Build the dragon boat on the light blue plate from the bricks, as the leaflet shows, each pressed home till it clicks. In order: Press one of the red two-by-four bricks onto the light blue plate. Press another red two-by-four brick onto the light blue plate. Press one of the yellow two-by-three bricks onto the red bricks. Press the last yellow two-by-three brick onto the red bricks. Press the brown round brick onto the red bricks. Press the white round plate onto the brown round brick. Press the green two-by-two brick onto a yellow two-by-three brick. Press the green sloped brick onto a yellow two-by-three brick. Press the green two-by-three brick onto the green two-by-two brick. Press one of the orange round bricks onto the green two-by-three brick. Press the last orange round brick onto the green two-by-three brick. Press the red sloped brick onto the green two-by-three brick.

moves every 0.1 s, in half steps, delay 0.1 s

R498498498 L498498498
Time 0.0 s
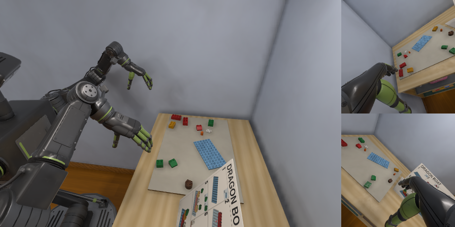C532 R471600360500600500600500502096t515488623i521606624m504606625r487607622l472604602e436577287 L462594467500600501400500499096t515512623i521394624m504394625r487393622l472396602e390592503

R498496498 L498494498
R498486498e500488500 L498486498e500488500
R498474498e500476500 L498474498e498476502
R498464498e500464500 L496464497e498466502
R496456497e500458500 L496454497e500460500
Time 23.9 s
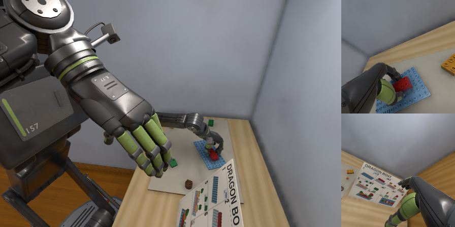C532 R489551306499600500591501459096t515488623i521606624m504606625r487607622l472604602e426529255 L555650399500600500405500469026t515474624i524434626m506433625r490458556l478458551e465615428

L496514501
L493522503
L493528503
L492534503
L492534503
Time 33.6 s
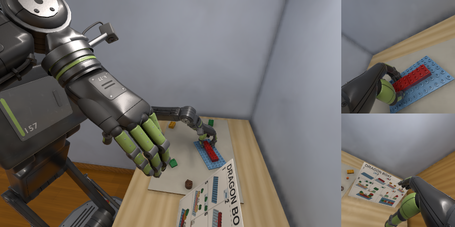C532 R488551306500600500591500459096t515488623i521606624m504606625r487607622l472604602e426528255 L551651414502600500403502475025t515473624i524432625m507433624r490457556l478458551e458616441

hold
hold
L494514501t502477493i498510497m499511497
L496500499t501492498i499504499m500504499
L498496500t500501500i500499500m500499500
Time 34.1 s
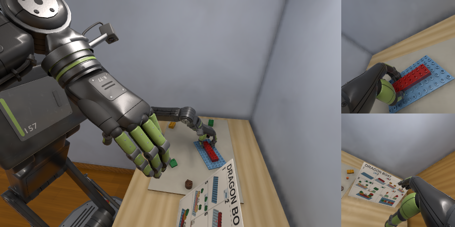C532 R489551306500600500591500459096t515488623i521606624m504606625r487607622l472604602e426529255 L551652414502600500403502475026t515473624i524432625m507432624r490457556l478458551e457616440

L498490500t500503500i501497500m500497500
L497472493t500504500i501495500m500495500
L498456484500506500500t500517500i500484500m500483500r500500503l501502502
L507456451500528500500t500515500i499487500m500487500r500501504l500501503
L514468419500552500500t500510500m500492500r500502507l500502505
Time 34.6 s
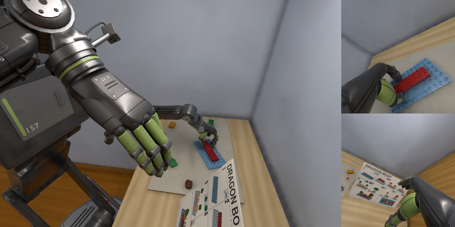C532 R489551306499600500591501459096t515488623i521606624m504606625r487607622l472604602e426528255 L551647413500600500403500476042t515481624i525424625m507424625r490457557l478459552e459615440

L516482403500568500500t500502500r500501504l500501504
L516492405500574498500m500500501r499499503
L515494409498578498500r500500502l501500502
L515496411498578500500r500500502
L515496413498574500500l500500502
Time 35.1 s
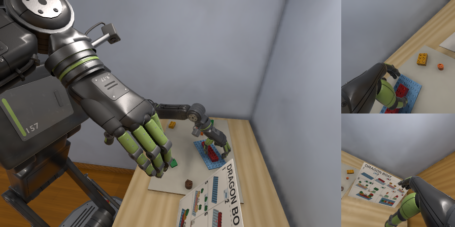C532 R489552306499600500591501459096t515488623i521606624m504606625r487607622l472604602e426528255 L556644389500600501407500536060t515491624i524416625m507416625r490458563l478460557e469609437

L512496415498570498500r500501501
L511496425498560498500r500501501
L510496431498550498500r500501501
L508498443500538498500
L505500454500526500500
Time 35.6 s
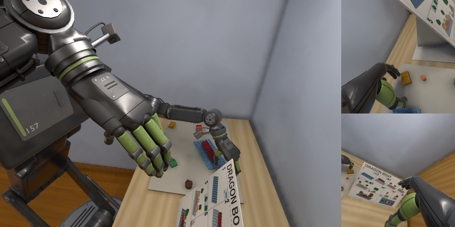C532 R489551306499600500591501459096t515488623i521606624m504606625r487607622l472604602e426528255 L560644368500600500443500582059t515490624i524416625m507416625r490460566l478461559e482601424

L502502472500514500500
L500504484500508500500
L499504494
L498502498
hold
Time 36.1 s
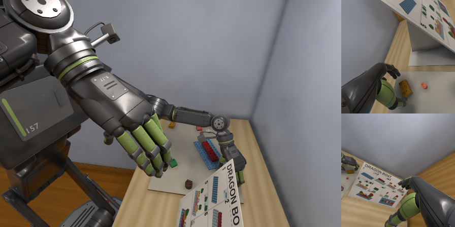C532 R489551306499600500591500459096t515488623i521606624m504606625r487607622l472604602e426528255 L561645361500600501456499590059t515490624i524416625m507416625r490460566l478461559e486597416

hold
hold
L500508500
L502522500
L502528498
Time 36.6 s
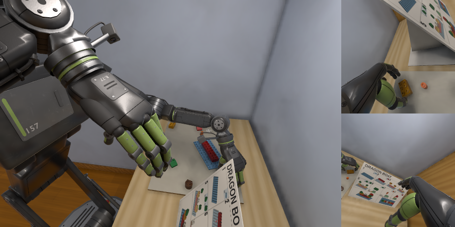C532 R489551306499600500591500459096t515488623i521606624m504606625r487607622l472604602e426528255 L561646361500600501456499590059t515490624i524416625m507416625r490460566l478461559e486597416

L500530500
L498524500
L496518501
hold
hold
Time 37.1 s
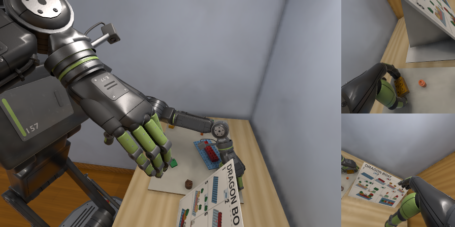C532 R489551306499600500591501459096t515488623i521606624m504606625r487607622l472604602e426528255 L562654361499600500456499590059t515490624i524416625m507416625r490460566l478461559e486598413

L498498500
hold
hold
L496496499t500494500i500506500m499505500
hold
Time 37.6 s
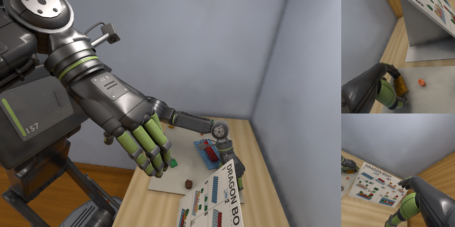C532 R489551306499600500591501459096t515488623i521606624m504606625r487607622l472604602e426528255 L562654361500600500456499590059t515490624i524416625m507416625r490460566l478461559e486598413

Lt500495500i500505500m500505500
Lt500496500i500504500m500505500
Lt500496500i500504500m500505500
Lt500496500i500504500m500505500
Lt500495500i500501500m500503499
Lt501483497i499506499m500508497r500499498l501500498
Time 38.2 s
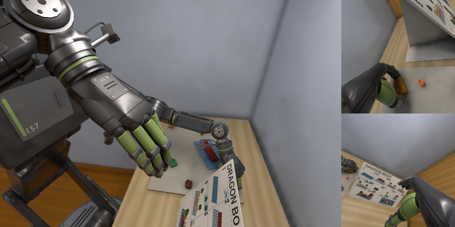C532 R489551306499600500591501459096t515488623i521606624m504606625r487607622l472604602e426528255 L562654361500600501456499590045t515484624i524424625m506424626r490460566l478461559e485598413

Lt502471493i499512498m500513496r500500497
Lt503469491i499514497m499515495r500500497l501500497
L498494502t502468491i499516497m499517495r500500497
L497480508t502469491r500500497l501500498
L493466519498502498500r500500497l500500498
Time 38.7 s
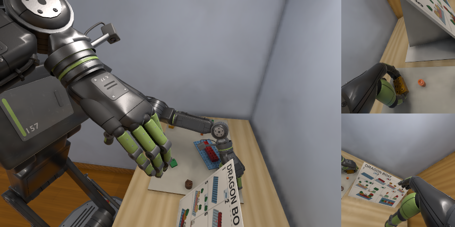C532 R489551306499600500591501459096t515488623i521606624m504606625r487607622l472604602e426528255 L562654361500600501456499590042t515481624i524425625m506425625r490460562l479460556e485598413

L489460547498508498500r500500497l500500498
L485462575500514500500
L485468589500516502500r500499497l500499498
L485472587500518502500
L485478577500516500500
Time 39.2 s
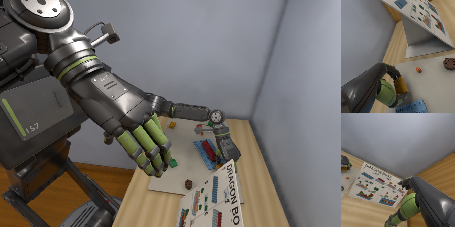C532 R489551306499600500591501459096t515488623i521606624m504606625r487607622l472604602e426528255 L559646375500600500463500593042t515482624i524425625m506425625r490460558l479460553e484598426

L487484565500512500500r499499499l500499499
L489492551500510500500
L491496537
L493504521r500498499
L497508510
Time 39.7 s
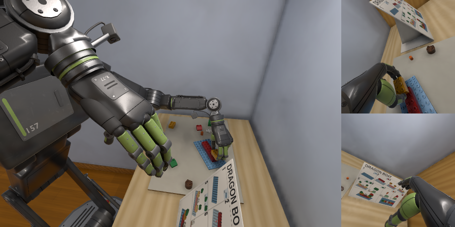C532 R489551306499600500591501459096t515488623i521606624m504606625r487607622l472604602e426528255 L557643392501600500474500597042t515482624i524425625m506425625r490458556l478459552e482597436

L498506502500502502500
hold
L498498498
hold
hold
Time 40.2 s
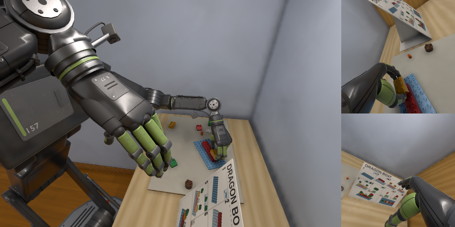C532 R489551306499600500591501459096t515488623i521606624m504606625r487607622l472604602e426528255 L557644393500600500475500597042t515482624i524425625m506425625r490457556l478459551e482597436

hold
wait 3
L496502499500500498500
L496506501
L496508501
L496506499
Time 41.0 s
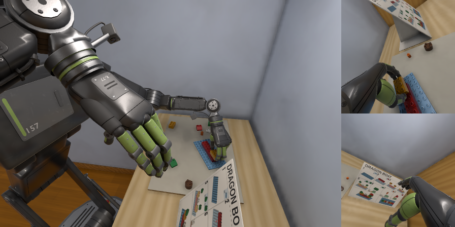C532 R489551306499600500591501459096t515488623i521606624m504606625r487607622l472604602e426528255 L556646393500600500475500597042t515482624i524425625m506425625r490457556l478459551e481597436

L496504497
L498506498
L496510499
L494516501
L493522503
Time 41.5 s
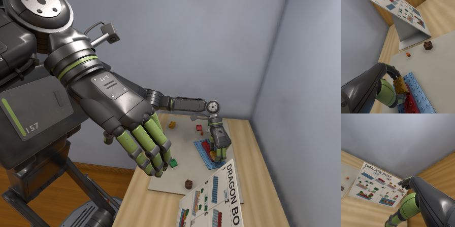C532 R489551306500600500591500459096t515488623i521606624m504606625r487607622l472604602e426528255 L556647393501600500475501597042t515482624i524425625m506425625r490457556l478459551e481598436

L493524503502500500500
L493526503
hold
hold
L496510501t502476495i499512498m500513497
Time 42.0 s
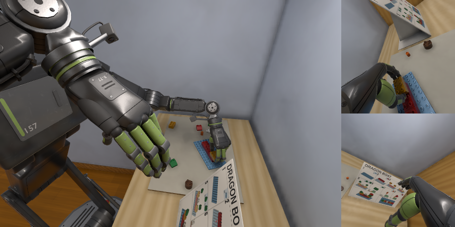C532 R488551306500600500591500459096t515488623i521606624m504606625r487607622l472604602e426529255 L556648393501600501474500597042t515482624i524425625m506425625r490457556l478459551e481598435

L498496502t501492499i500504500m500504499
L498494500t500501500i500499500m500499500
Lt500503500i500497500m500497500
L496492501t500504500i500495500m500495500
Lt500506500i500493500m500494500r500502504l500501502
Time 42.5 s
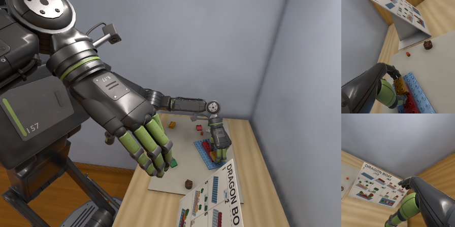C532 R489552306499600500591501459096t515488623i521606624m504606625r487607622l472604602e426528255 L556648393500600501475499597047t515485624i524422625m506422625r490457556l478459551e481598436

Lt500503500i500497500m500497500r500501503l501502506
L498496498r500502507
Lr500501504l500500502
Lt500499500r500500503l500500502
Lt500494500i500505500m500505500r500500504l500501503
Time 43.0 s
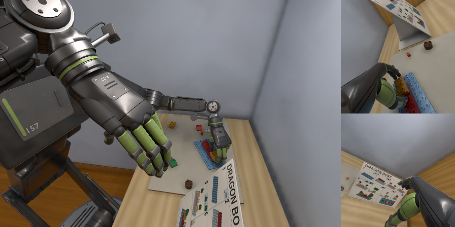C532 R489551306499600500591501459096t515488623i521606624m504606625r487607622l472604602e426528255 L557647393501600500475500597055t515488624i524418625m506418625r490459563l478460557e481598436

L496496499
Lt500495500i500505500m500505500r500501502
Lt500496500i500505500m500505500
Li499502500m500503499
Lt501484498i499507499m500507498r500500498l501499498
Lt502472493i498513497m500512496r500500497
Lt503469492i499515497m499514496r500500497l501499497
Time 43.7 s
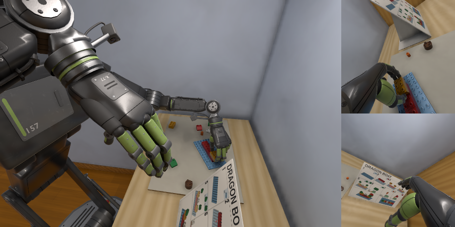C532 R489551306499600500591501459096t515488623i521606624m504606625r487607622l472604602e426528255 L556647393501600500475500597043t515482624i524424625m506424625r490460565l479461559e481598436

Lt503468491i499517497m499516495r500500497
L496504499r500500497l500500498
L496512499r500500497l500500498
L494520501r500500497l500500498
L494524501
L494524501r500499497l500499498
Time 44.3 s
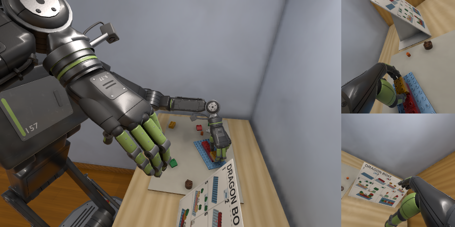C532 R489551306500600500591500459096t515488623i521606624m504606625r487607622l472604602e426528255 L556647393501600500474500597042t515481624i524425625m506425625r490460560l479460555e481598436

hold
hold
L494510501t501484497i499508499m500508498
L496500499t500499500i500500501m500500501r500501501l500501501
L498496500t500502500i500498500m500498500
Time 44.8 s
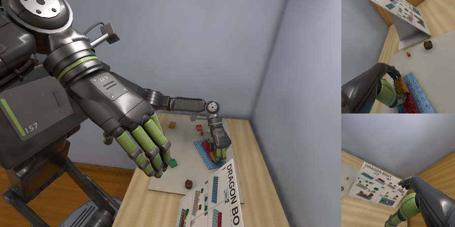C532 R489552306499600500591501459096t515488623i521606624m504606625r487607622l472604602e426529255 L556648393501600500474500597043t515482624i524425626m506425625r490459557l478459553e481598435

L496490499t500503500i500496500m500496500r500500501l500500501
L494472501t500509499i500491499m500491499r500500502l500500502
L491452507500498500500t500508500m500492500l500500503
L473448532500490500500t500505500i500496500m500496500r500499504l500500503
L453460562500482500500t500501500r500500504l500500503
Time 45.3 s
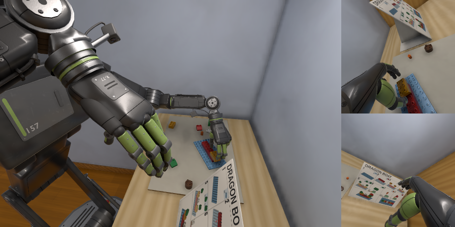C532 R489551306499600500591501459096t515488623i521606624m504606625r487607622l472604602e426528255 L556641394501600500473500596061t515491624i524415625m506415625r490460560l478460556e481597438

L437482584500474500500t500499500r500500504
L432500593500466502500e414502603
L430508595498460502500r500500502l501501502e405494599
L428508595500458502500e398492586
L428510595500456502500e395492568
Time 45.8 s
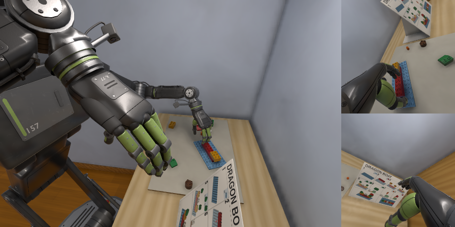C532 R489551307499600500591501459096t515488623i521606624m504606625r487607622l472604602e426529255 L539639418501600500446500584061t515491624i524416626m506415625r491460565l478461559e461598463

L428512595500456502500e392496551
L430510595502456500500e390504534
L430512593502458502500
L432512591502460502500
L437510584502466502500
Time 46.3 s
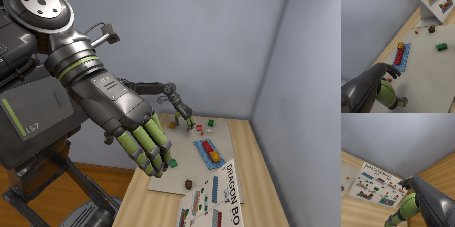C532 R489551306499600500591501459096t515488623i521606624m504606625r487607622l472604602e426529255 L520641443501600500417501556061t515491624i524416626m506415625r491460566l479461560e431598475

L443510573500472502500
L453510560500478502500
L463510547502484500500
L473508534502490500500
L481508521
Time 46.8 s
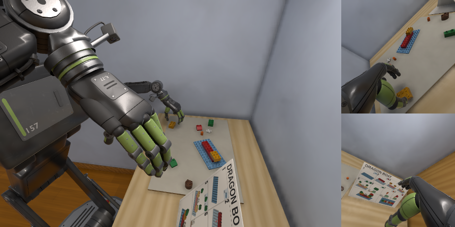C532 R489551306499600500591501459096t515488623i521606624m504606625r487607622l472604602e426529255 L508644460501600500407501537060t515491624i524416626m506415625r491460566l479461560e412600474

L488508512500498502500
L493506505500498500500
L498504502
hold
L498498498
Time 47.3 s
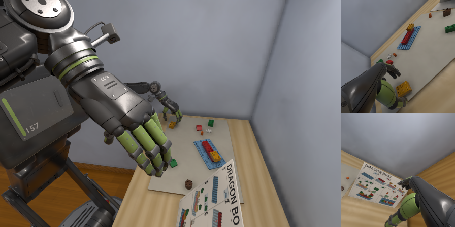C532 R489551306499600500591500459096t515488623i521606624m504606625r487607622l472604602e426529255 L506646463500600500406500535060t515491624i524416626m506415625r491460566l479461560e409600473

hold
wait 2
L498518498t500494500i499504499m500505500
L499536496
L496536497i500505500m500505500
L498526500t500496500i500505500m500505500
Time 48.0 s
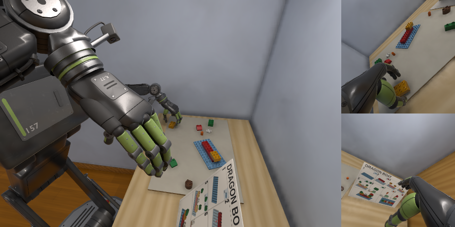C532 R489551306499600500591500459096t515488623i521606624m504606625r487607622l472604602e426529255 L506650462500600500406500535053t515487624i523419625m506419625r491460566l479461560e409601472

L498514500t501493499l500500499
L498502498t500498500i500502500m500502500l501500500
Lt501492499i500505500m500504499l500500499
Lt500502500i500500501m500500501l500500501
Lt500497500i500504500m500504500
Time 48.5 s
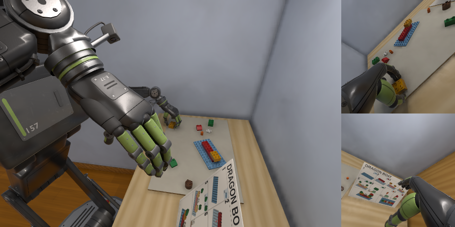C532 R489551306499600500591500459096t515488623i521606624m504606625r487607622l472604602e426529255 L506654462500600500406500535041t515480624i524425625m506425625r491460566l479461559e409603471

Lt499498501i500505500m500504501
Lm500505500
Lt500497500i500505500m500505500
Lt500496500i500505500m500506500
Lt500496500i500505500m500505500
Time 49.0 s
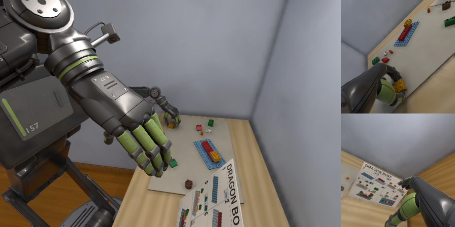C532 R489551306499600500591500459096t515488623i521606624m504606625r487607622l472604602e426529255 L506654462500600500406500535031t515477624i524431625m506431625r491460566l479461560e409603471

Lt500495499i500502499m500502499l500500499
Lt502483496i499507498m500507497r499500498l500500498
Lt503472490i498512496m500512494r500500497l501500497
L498498500t503470489i498514496m499514494r500500497
L500496498t503470489i498516495m499516494r500500497l501499497
